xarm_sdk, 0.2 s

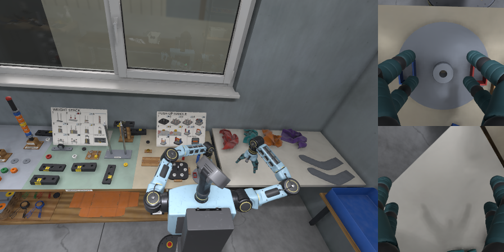R 378 -382 207, -1 0 -100, 65 76 -1, 112, tips 19 -66 131, 19 66 131, -19 66 131, -19 -66 131. L 416 -114 61, -24 -1 -97, -1 100 0, 59, tips 19 38 131, 19 -38 131, -19 -38 131, -19 38 131. Base. Camera -457 186 1236, 76 -12 -64, -7 -99 10
right.set_servo_cartesian([378.1, -381.8, 206.8, -179.7, -0.2, 139.8])
right.set_gripper_position(850)
right.move_thumb(18.6, -65.9, 131.1)
right.move_index(18.6, 65.8, 131.2)
right.move_middle(-18.6, 65.8, 131.2)
right.move_ring(-18.6, -65.8, 131.2)
left.set_servo_cartesian([415.8, -113.9, 61.4, -179.8, -14.0, -179.2])
left.set_gripper_position(451)
left.move_thumb(18.6, 37.6, 131.0)
left.move_index(18.6, -37.8, 131.4)
left.move_middle(-18.6, -37.7, 131.2)
left.move_ring(-18.6, 37.8, 131.2)
base.move(0.0, 0.0, 0.0)

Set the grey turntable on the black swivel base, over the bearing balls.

right.set_servo_cartesian([378.1, -382.2, 206.6, -179.7, -0.2, 139.8])
right.move_thumb(18.6, -65.8, 131.2)
right.move_index(18.6, 65.7, 131.2)
right.move_middle(-18.6, 65.7, 131.2)
right.move_ring(-18.6, -65.7, 131.2)
left.set_servo_cartesian([416.0, -113.4, 58.0, -179.8, -13.9, -179.3])
left.set_gripper_position(432)
left.move_thumb(18.6, 35.3, 131.0)
left.move_index(18.6, -35.4, 131.3)
left.move_middle(-18.6, -35.5, 131.2)
left.move_ring(-18.6, 35.3, 131.1)
